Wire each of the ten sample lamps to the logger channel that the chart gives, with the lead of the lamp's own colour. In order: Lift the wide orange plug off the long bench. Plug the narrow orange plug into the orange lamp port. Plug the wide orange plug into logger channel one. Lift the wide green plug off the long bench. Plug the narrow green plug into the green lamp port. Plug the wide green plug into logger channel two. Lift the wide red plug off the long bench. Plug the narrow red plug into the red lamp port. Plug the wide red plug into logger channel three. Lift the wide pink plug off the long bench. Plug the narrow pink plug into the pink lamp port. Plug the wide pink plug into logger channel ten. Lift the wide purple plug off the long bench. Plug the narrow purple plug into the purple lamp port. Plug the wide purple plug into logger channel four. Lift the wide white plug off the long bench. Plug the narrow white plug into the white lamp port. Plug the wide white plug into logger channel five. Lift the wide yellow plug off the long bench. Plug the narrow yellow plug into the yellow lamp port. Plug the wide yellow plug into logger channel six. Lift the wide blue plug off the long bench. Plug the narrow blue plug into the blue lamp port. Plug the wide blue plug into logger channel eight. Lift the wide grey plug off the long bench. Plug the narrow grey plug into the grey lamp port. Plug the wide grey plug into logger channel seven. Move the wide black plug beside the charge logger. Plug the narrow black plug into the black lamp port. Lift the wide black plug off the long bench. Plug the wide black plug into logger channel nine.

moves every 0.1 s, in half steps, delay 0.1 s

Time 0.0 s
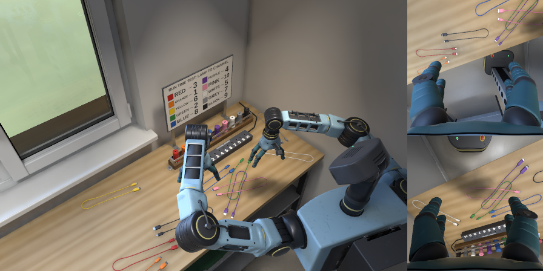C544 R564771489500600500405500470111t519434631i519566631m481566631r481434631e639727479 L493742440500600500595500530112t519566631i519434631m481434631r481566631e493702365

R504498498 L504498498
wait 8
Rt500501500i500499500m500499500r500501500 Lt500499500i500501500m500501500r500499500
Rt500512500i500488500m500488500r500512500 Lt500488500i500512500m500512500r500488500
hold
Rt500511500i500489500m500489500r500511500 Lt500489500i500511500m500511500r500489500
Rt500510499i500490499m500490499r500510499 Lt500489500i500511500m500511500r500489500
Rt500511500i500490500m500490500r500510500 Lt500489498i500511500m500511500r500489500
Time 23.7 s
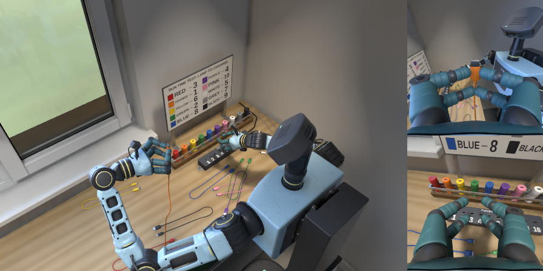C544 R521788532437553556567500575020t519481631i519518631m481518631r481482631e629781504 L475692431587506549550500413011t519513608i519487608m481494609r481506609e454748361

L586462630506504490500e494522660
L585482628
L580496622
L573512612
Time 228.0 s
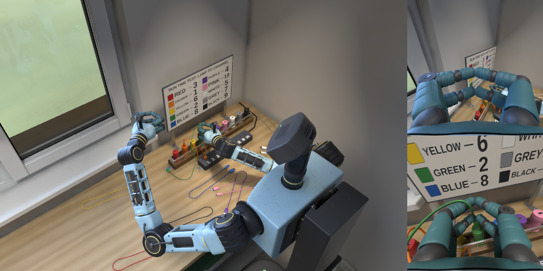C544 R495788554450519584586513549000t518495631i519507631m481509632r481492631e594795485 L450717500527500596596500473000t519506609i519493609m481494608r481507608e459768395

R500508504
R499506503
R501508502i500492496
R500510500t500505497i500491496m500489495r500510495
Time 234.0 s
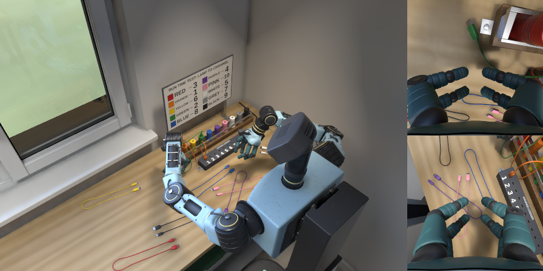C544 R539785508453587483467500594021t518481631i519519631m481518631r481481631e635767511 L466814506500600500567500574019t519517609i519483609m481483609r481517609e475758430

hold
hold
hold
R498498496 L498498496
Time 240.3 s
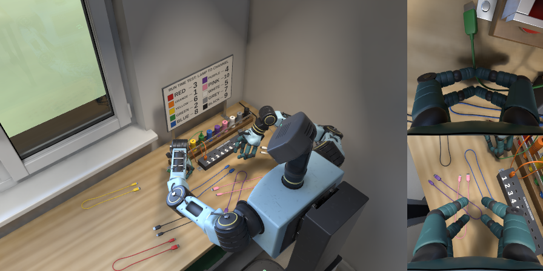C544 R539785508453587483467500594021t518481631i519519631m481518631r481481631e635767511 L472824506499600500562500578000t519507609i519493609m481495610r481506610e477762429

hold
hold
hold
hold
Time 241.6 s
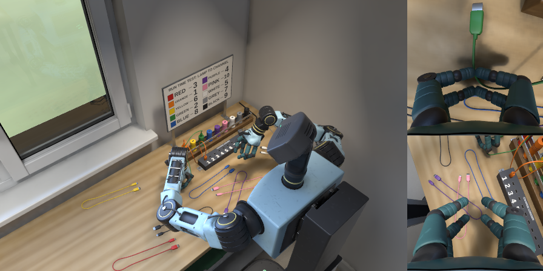C544 R539785507453587483467500594021t518481631i519519631m481518631r481481631e635767511 L471824493499600501562500578000t519507609i519493609m481495610r481506610e468767416

L499514452
L497512466
L498510477
L498506487
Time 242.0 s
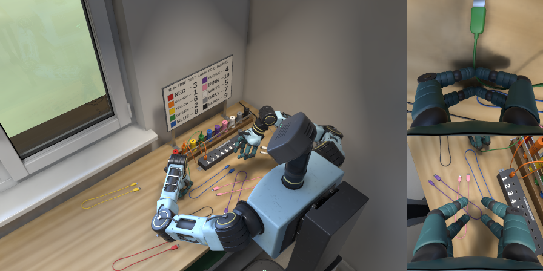C544 R539785507453587483467500594021t518481631i519519631m481518631r481481631e635767511 L470826485500600500562500578000t519507609i519493609m481495610r481506610e465769408

hold
hold
hold
hold
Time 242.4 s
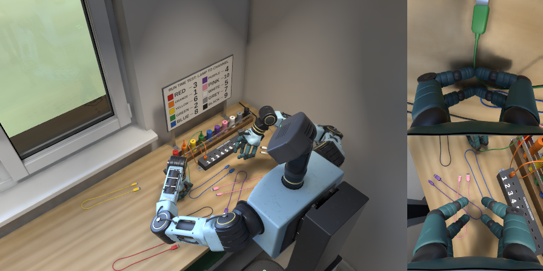C544 R539785507453587483467500594021t518481631i519519631m481518631r481481631e635767511 L470827484500600500562500578000t519507609i519493609m481495610r481506610e464769407

Lt500497497i500505496m500506495r500494495
Lt500503499i500499498m500498498r500501498
Lt500509500i500491500m500490499r500509499
Lt500510501i500489501m500488500r500512500
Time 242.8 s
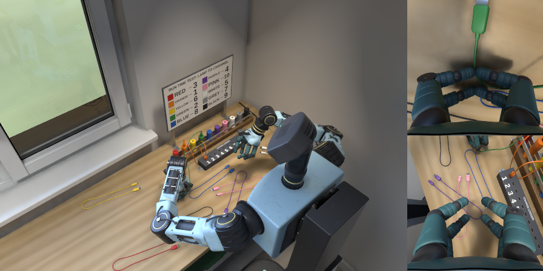C544 R539785507453587483467500594021t518481631i519519631m481518631r481481631e635767511 L470827484500600500562500578000t519508608i519493608m481493609r481506609e464769407

Lt500510501i500489501
Lt500504500i500494500
Li500498500r500503500
hold
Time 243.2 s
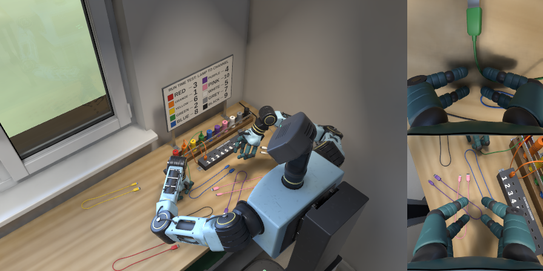C544 R539785507453587483467500594021t518481631i519519631m481518631r481481631e635767511 L470827484500600500562500578021t519519609i519482609m481483609r481517609e465769407

hold
hold
hold
hold
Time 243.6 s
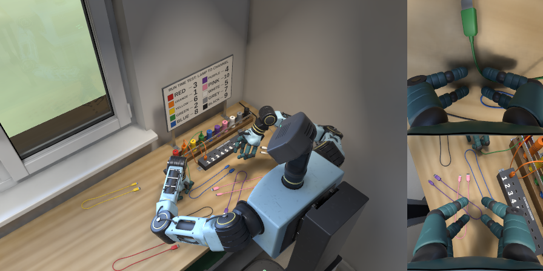C544 R539785507453587483467500594021t518481631i519519631m481518631r481481631e635767511 L470827484500600500562500578020t519518609i519482609m481482610r481518609e465769407

hold
hold
hold
hold
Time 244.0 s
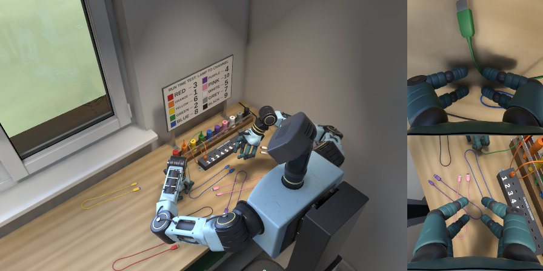C544 R539785507453587483467500594021t518481631i519519631m481518631r481481631e635767511 L470827484500600500562500578020t519518609i519482609m481482610r481518609e465769407

hold
hold
hold
hold
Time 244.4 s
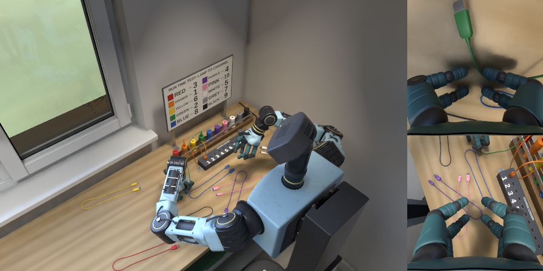C544 R539785507453587483467500594021t518481631i519519631m481518631r481481631e635767511 L470827484500600500562500578020t519518609i519482609m481482610r481518609e465769407

L501494497
L501488497
L501478497
L501468497
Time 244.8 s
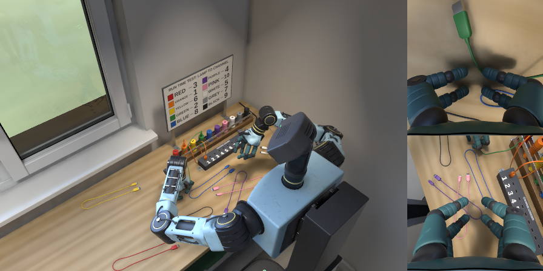C544 R539785507453587483467500594021t518481631i519519631m481518631r481481631e635767511 L470826484500600500562500578020t519518609i519482609m481482610r481518609e464769407

L499460498
L498456501
L491460504500498500500
L483466510500496500500
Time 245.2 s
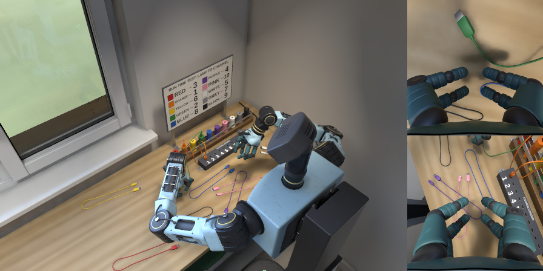C544 R539785507453587483467500594021t518481631i519519631m481518631r481481631e635767511 L470820484500600500562500578020t519518609i519482609m481482610r481518609e463767407

L469474519500494500500
L457480525500492500500
L450484530500490500500
L450488530500490500500
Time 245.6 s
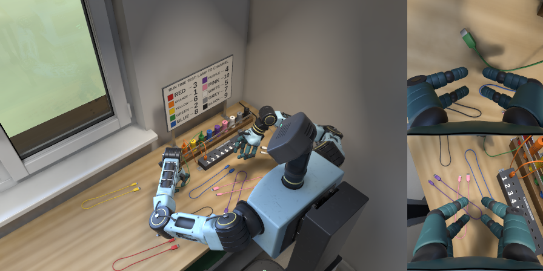C544 R539785507453587483467500594021t518481631i519519631m481518631r481481631e635767511 L465817487500600500560500580020t519518609i519482609m481482610r481518609e463765410

L458490524
L470494516501494502500
L482496509
hold
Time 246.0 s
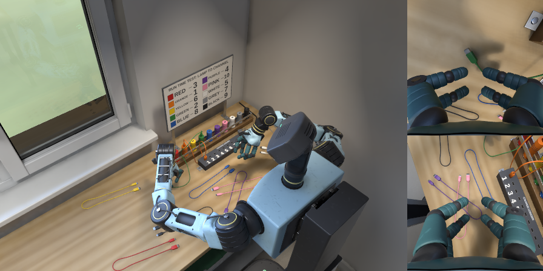C544 R539785508453587483467500594021t518481631i519519631m481518631r481481631e635767511 L459815491500600499556500583020t519518609i519482609m481482610r481518609e465762414

hold
hold
hold
L500498500502486499500
L498498501502468499500
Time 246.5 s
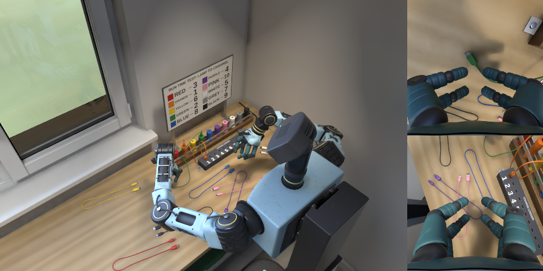C544 R539785507453587483467500594021t518481631i519519631m481518631r481481631e635767511 L458815491500600500556500583020t519518609i519482609m481482610r481518609e465762415

L495498504500438500500e504496509
L494500507500416500500
L497498508501416502500e518516516
L499496507501432502500e543546520
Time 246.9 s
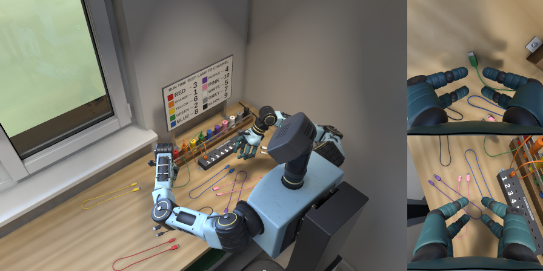C544 R539785507453587483467500594021t518481631i519519631m481518631r481481631e635767511 L457815492500600500526500597020t519518609i519482609m481482610r481518609e465762416

L501498502500458500500e543550517
L500502496500478500500
hold
L500502496
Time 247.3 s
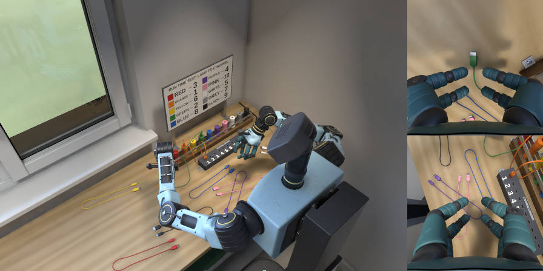C544 R539785508453587483467500594021t518481631i519519631m481518631r481481631e635767511 L457815493500600500502500600020t519518609i519482609m481482610r481518609e471768418

hold
hold
L501506497
L501518497
L502534495500498500500
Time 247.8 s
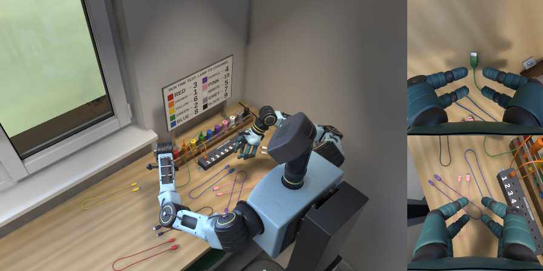C544 R539785508453587483467500594021t518481631i519519631m481518631r481481631e635767511 L457816493500600500502500600020t519518609i519482609m481482610r481518609e471769418

L501548493
L501548493
L500544496
L500536496
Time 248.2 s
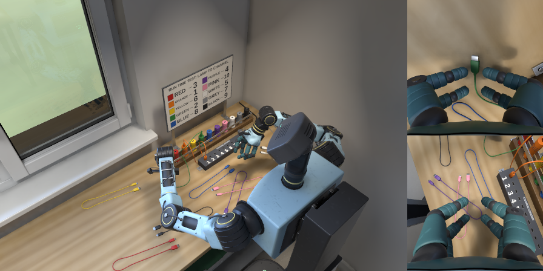C544 R539785507453587483467500594021t518481631i519519631m481518631r481481631e635767511 L457823492500600500501500600020t519518609i519482609m481482610r481518609e472771417

L501530497
L501522497
L501514497
L501508497
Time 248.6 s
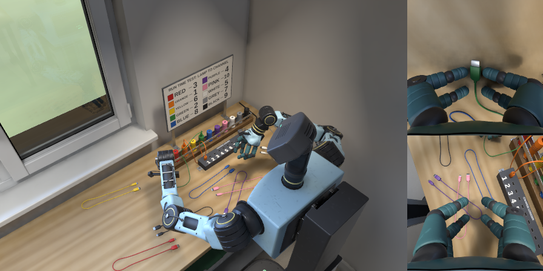C544 R539785507453587483467500594021t518481631i519519631m481518631r481481631e635767511 L457828492500600500501500600020t519518609i519482609m481482609r481518609e473773417

hold
hold
Lt500495500i500505500m500505500r500495500
hold
hold
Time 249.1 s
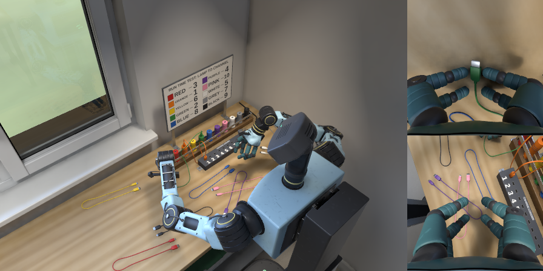C544 R539785507453587483467500594021t518481631i519519631m481518631r481481631e635767511 L457828492500600500501500600019t519517609i519483609m481483609r481517609e474773417

Lt500500501i500500501m500504501r500496501
Lm500504501r500496501
Lm500504501r500496501
Lm500505500r500496500
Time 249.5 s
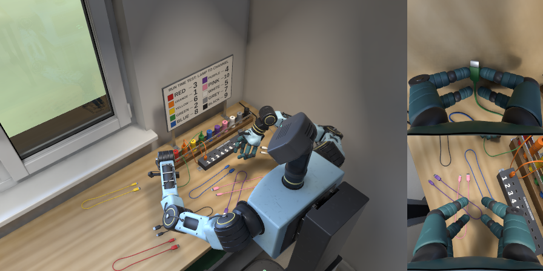C544 R539785507453587483467500594021t518481631i519519631m481518631r481481631e635767511 L457828492500600500501500600013t519514609i519486609m481490609r481511609e474773417

Lm500505500r500495500
Lm500505500
Lm500505500r500495500
Lt500501500m500503500r500495500
Lt500498499i500502499m500502498r500498498
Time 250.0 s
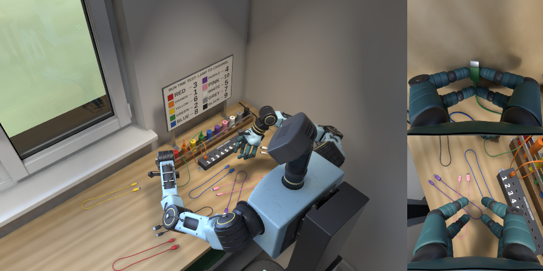C544 R539785507453587483467500594021t518481631i519519631m481518631r481481631e635767511 L457828492500600500501500600013t519515609i519485609m481493609r481508609e474773417

Lt500497498i500505497m500504497r500496497
hold
L501502497
L501496497
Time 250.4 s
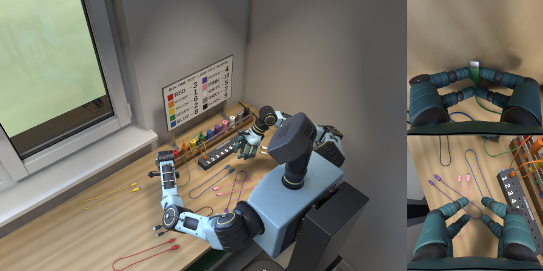C544 R539785507453587483467500594021t518481631i519519631m481518631r481481631e635767511 L457828492500600500501500600011t519514608i519487608m481493609r481507608e474773417

L501490497
L501476497
L501464497
L501462497
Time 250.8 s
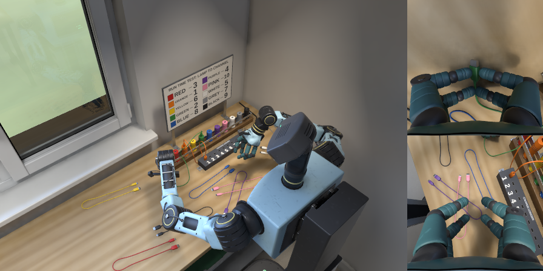C544 R539785508453587483467500594021t518481631i519519631m481518631r481481631e635767511 L457826492500600500501500600008t519513608i519489607m481493609r481507609e473773417

L499468498t500499500i500501500
L499480498t500499500
Lt500497502i500503503m500499500r500501500
Lm500499500
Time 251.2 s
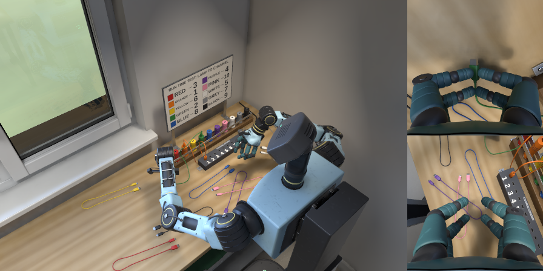C544 R539785507453587483467500594021t518481631i519519631m481518631r481481631e635767511 L457822492500600500501500600005t519511607i519490607m481493609r481507609e472772417

Lt500496501i500503502m500501500
L501498497t500495500i500504500m500501499
Lt500495500i500505500
Lt500495500i500505500
